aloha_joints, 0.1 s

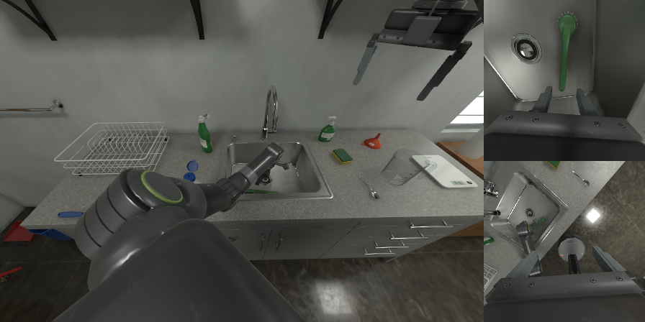R joints 122 -7 3 28 -116 33, 597 84 1425, 0 0 -100, 0 -100 0, 110. L joints 33 17 61 3 -102 -62, 568 373 884, -13 22 -97, -87 -50 0, 48. Torso joints 849. Camera 116 59 1562, 51 49 -71, 69 -72 0
[0.583, 0.294, 1.068, 0.057, -1.776, -1.079, 0.43, 2.133, -0.127, 0.053, 0.483, -2.017, 0.573, 1.00, 0.849]

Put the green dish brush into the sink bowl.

[0.608, 0.314, 1.183, 0.075, -1.922, -1.079, 0.43, 2.132, -0.127, 0.055, 0.483, -2.017, 0.574, 1.00, 0.849]
